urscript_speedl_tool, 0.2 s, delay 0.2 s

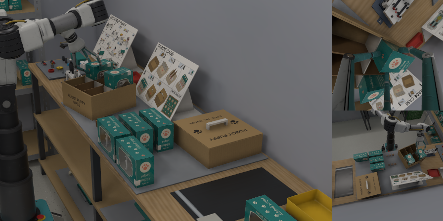R -364 866 2438, 39 85 35, 65 -52 55, 66, tips 0 -29 198, 39 19 199, -41 21 199. Base. Camera 1044, 0 41 91, 100 -1 0

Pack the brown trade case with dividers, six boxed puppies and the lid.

speedl(in_tool([0.001, 0.005, -0.007, 0.02, 0.00, 0.00]), a=5)
rq_move(155)
set_thumb([0.000, -0.008, 0.001])
set_index([0.041, 0.010, 0.005])
set_middle([-0.048, 0.013, 0.003])
set_base([0.000, 0.000, 0.00])
